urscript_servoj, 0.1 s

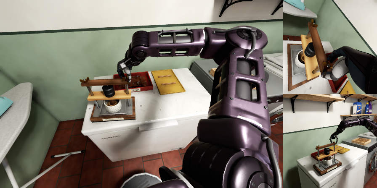R joints 123 57 -115 116 79 -59 49, 504 -179 262, 0 0 -100, 97 24 0, 39, tips 12 13 105, 20 64 106, 6 64 106, -8 34 55, -18 33 49. Torso joints 699. Base. Head -30 46. Camera 121 -43 571, 59 -35 -73, -50 -86 0
servoj([2.1410, 0.9957, -2.0068, 2.0200, 1.3863, -1.0246, 0.8568])
rq_move(133)
set_thumb([0.012, 0.013, 0.105])
set_index([0.020, 0.064, 0.106])
set_middle([0.006, 0.064, 0.106])
set_ring([-0.008, 0.034, 0.055])
set_little([-0.018, 0.033, 0.049])
set_torso([0.699])
set_base([0.000, 0.000, 0.0000])
set_head([-0.5275, 0.8110])

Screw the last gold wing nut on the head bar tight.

servoj([2.1405, 0.9937, -2.0067, 2.0201, 1.3862, -1.0260, 0.8582])
rq_move(142)
set_thumb([0.012, 0.015, 0.104])
set_index([0.020, 0.063, 0.106])
set_middle([0.005, 0.063, 0.106])
set_little([-0.018, 0.033, 0.050])
set_base([0.000, 0.000, -0.0002])
